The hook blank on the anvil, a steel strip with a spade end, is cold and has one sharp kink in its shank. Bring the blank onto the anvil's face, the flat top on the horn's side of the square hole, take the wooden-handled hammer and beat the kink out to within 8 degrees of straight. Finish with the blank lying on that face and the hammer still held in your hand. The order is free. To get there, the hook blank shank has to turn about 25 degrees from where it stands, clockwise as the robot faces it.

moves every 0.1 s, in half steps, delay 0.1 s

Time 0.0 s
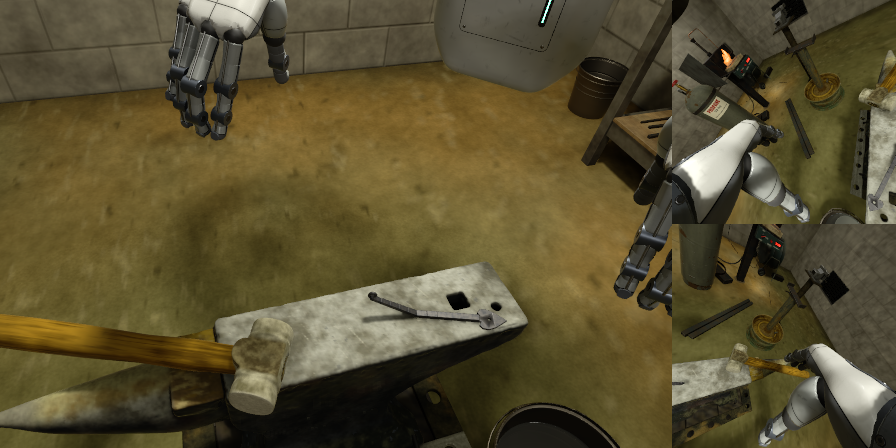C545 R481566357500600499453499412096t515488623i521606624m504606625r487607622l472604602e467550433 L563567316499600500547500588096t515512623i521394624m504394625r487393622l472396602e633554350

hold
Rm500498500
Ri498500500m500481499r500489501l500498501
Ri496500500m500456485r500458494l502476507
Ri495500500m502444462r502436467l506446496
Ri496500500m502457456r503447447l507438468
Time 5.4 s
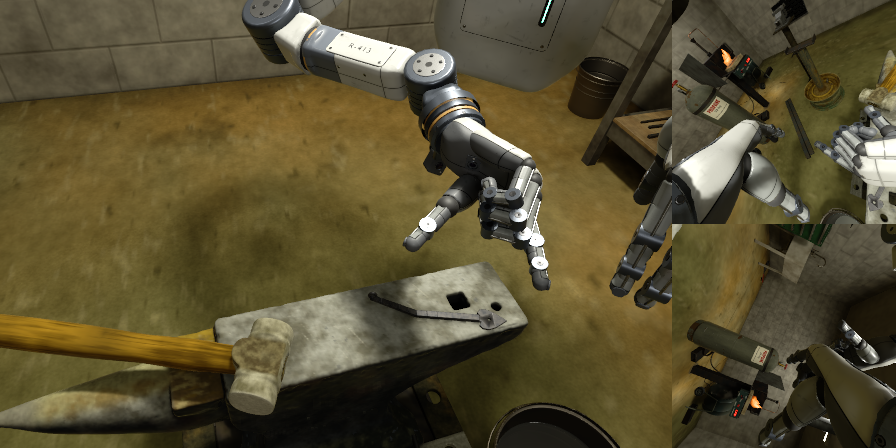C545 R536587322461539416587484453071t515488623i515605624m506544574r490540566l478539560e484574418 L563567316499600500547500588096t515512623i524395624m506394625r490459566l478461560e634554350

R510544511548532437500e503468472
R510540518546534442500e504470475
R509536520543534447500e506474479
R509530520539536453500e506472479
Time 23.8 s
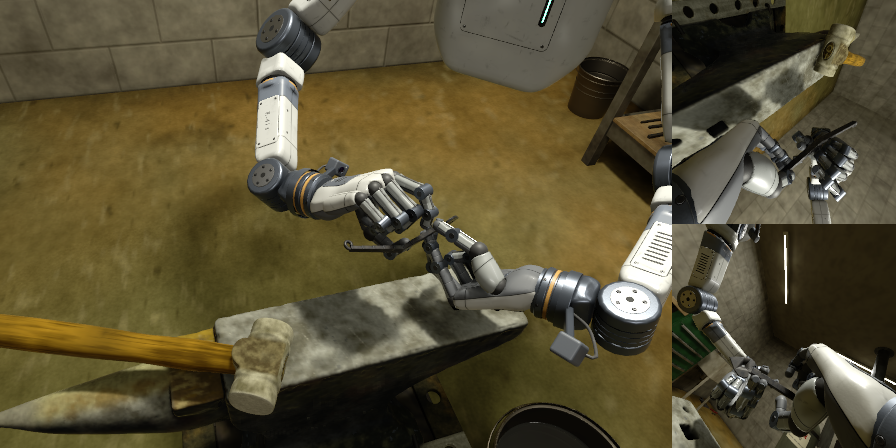C545 R530605347569534436539408493016t517525607i517569608m506543574r490542564l478539559e486590439 L535609353437465569547412497004t513467624i517448626m505449624r490457556l478458551e622595371

R486492513
R486494513r500499501
Li499510496m500511494
Lt504476491i498507497m500513492
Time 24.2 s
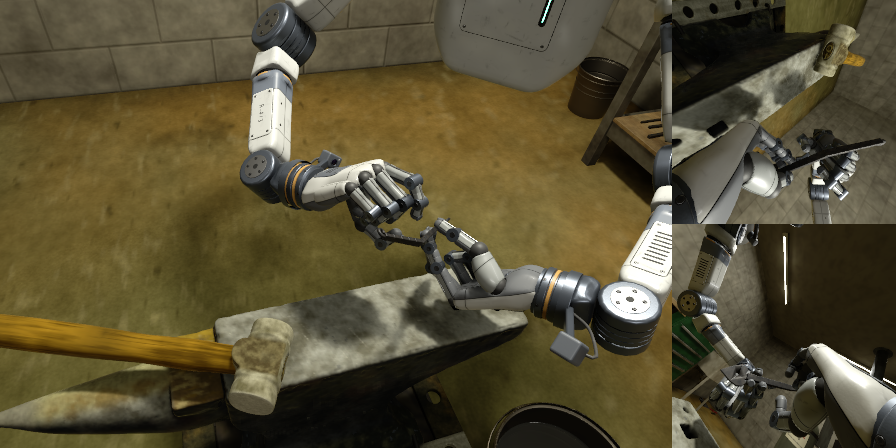C545 R527604349569534436538408493016t517525607i517569608m506543574r490541565l479539559e484589441 L535609353437465569547412497003t509467624i524451625m505447625r490457556l478458551e622595371

Rr500499501
hold
R495496504t498489503i498512504 Lt505477492i497510496m503511494
R485492511t499484511i498520516
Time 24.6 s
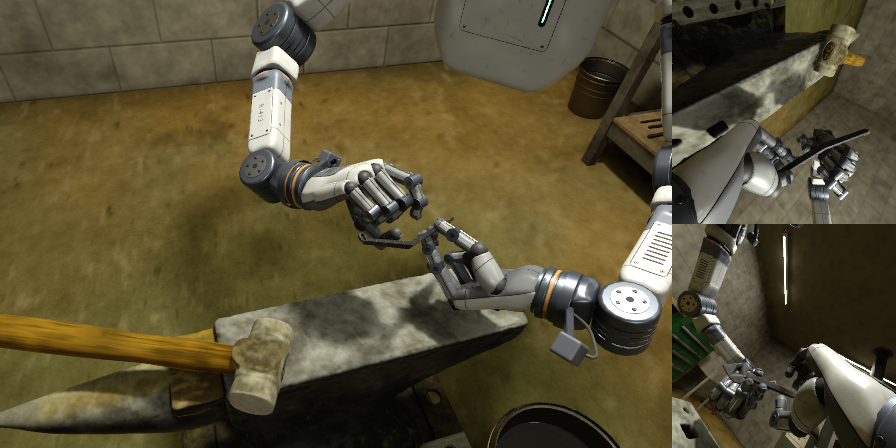C545 R527604350569534436538408493019t516523607i517571609m506543574r490540566l479539559e484589441 L535609353437465569547412497004t511467624i524449626m503448624r490457556l478458551e622595371

R474488524t499477517i498533516 Lt505477491i497512495
R465482533t499473513i500526510 Lm500512493
R461478522500504500500t500478506 L500498500497500499500
R468478494504512501500 L501498497494500496500
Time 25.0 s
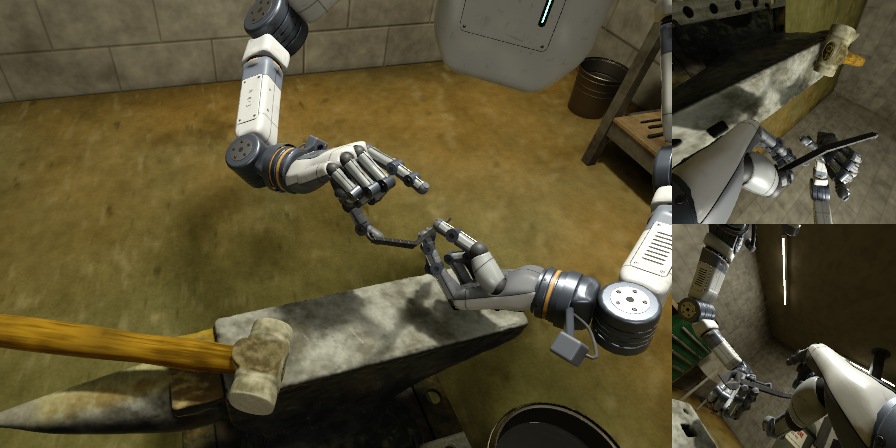C545 R520600355568534435539408492066t515492624i515605624m506543574r490540566l479539559e479586447 L535609353437465569546411498003t512467624i526449626m506447625r490457556l478458551e622595371

R469474470506522500500t500495499 L504496494489500493500t505477492i495510496m499513492
R461468454508530499500 L508494493485500488500
R455468448513534500500 L510492492480498486500
R450470447513536500500 L510492492478498484500t505477491i497513494m496513492
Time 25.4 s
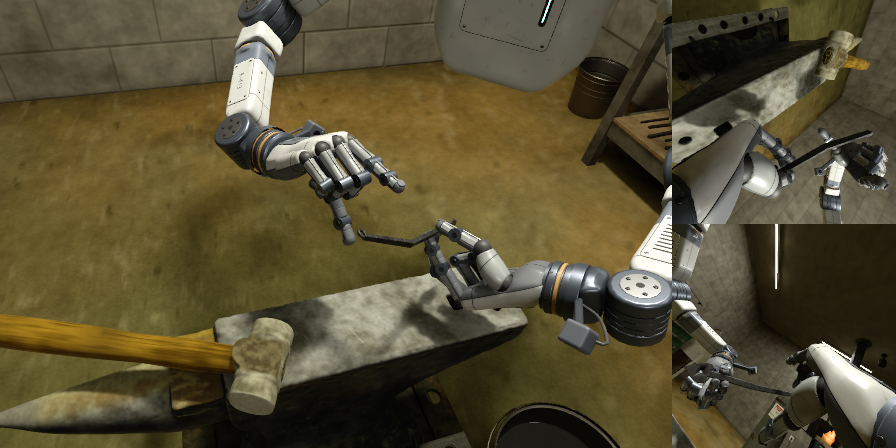C545 R511594346554539425535409478070t515488623i515604624m506543574r490540566l479539559e477584449 L537609352434478572539408508004t513467624i523448626m509448624r490457556l478458551e626592370

R449474450513536500500 L510492492475500483500e527478485
R450480452515534501500 L508492493475500483500e524476483
R449484456517532501500 L508494493478498484500t504476491i496510496
R453488461517530501500 L510496492478498484500
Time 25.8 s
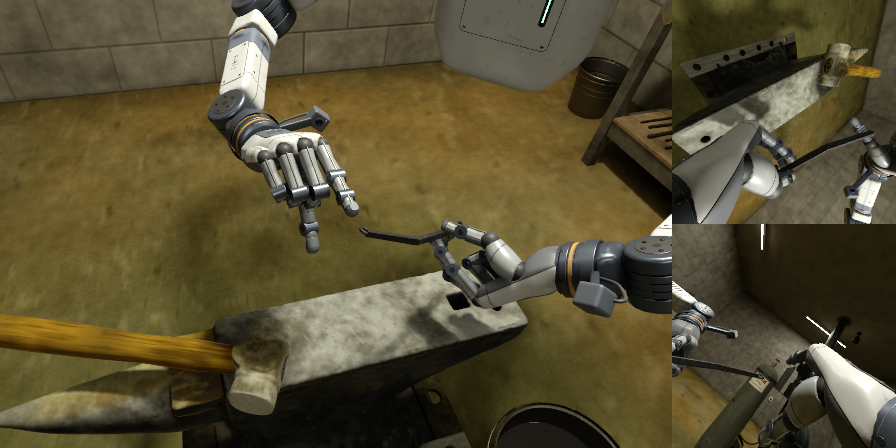C545 R499589335534548419527413460071t515488623i515604624m506543574r490540566l479539559e475581448 L539608350432500574527407525004t514468624i526450625m508448624r490457556l478458551e631588367

R456494464519528500500 L509496490475500483500
R457498466519528500500 L508498493475500483500t505476491i495512495m497512493
R458500470519526500500 L508498493475498483500
R463504472520524502500 L507498496477498482500
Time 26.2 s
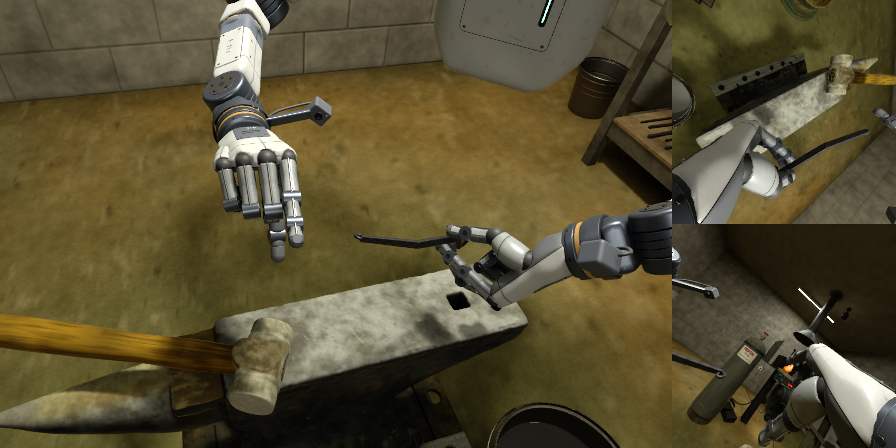C545 R489589328518559421517420443071t515488623i515604624m506543574r490540566l479539559e472575445 L541609349433522571515411542004t515468624i524448626m508449624r490457556l478458551e634584365

R466506474522522501500 L506500494477500482500
R469508477522520501500 L506502494475500483500
R473510482522520501500 L507502496476498485500
R475512483521518499500 L507502496478498484500
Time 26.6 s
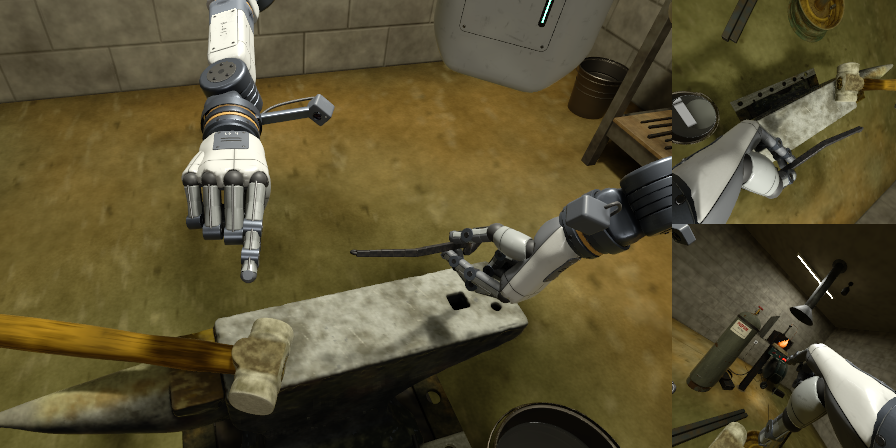C545 R482591323505571430507430429071t515488623i515604624m506543574r490540566l479539559e469565439 L542610347437543564504418558004t515468624i524448626m508449623r490457556l478458551e635581363

R478512486521516499500 L507504496477500482500
R483512487522514501500 L507506496475500483500
R485512488522514501500 L505506496475498483500
R489514491522512501500 L505508496477498482500
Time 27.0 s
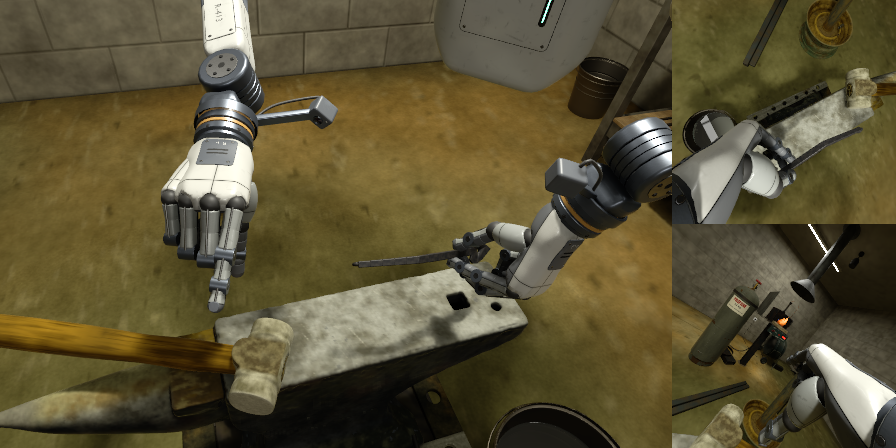C545 R477594320498581442498442419071t515488623i515604624m506543574r490540566l479539559e468554433 L544612346443562554493431572004t515468624i524448626m508449623r490457556l478458551e634579361

R491514492523510499500 L503508497478500484500
R494514494523508499500 L506508498478500484500
R498512494521508499500 L506510498477498482500
R501512496521508499500 L503512497475498483500
